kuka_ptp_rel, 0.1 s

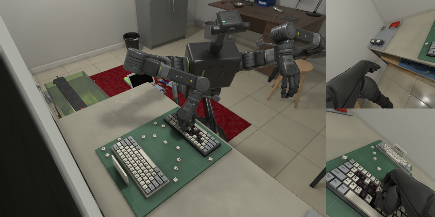R joints 146 42 -121 134 81 -93 139, 457 -205 43, 6 5 -100, 61 -79 0, 4, tips 18 32 107, 18 59 108, 7 43 69, -10 41 61, -22 40 56. L joints 146 47 -82 116 95 -98 70, 458 171 244, 0 0 -100, -100 0 0, 96, tips 15 12 123, 21 -106 124, 4 -106 125, -13 -107 122, -28 -104 102. Torso joints 118. Base. Camera 1112 -401 754, -75 9 -65, 13 99 -2

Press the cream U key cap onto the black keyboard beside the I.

R: PTP_REL {A1 -0.21, A2 -0.31, A3 -0.01, A4 -0.20, A5 0.65, A6 -0.62, A7 1.53}
R: GRIP(0.0)
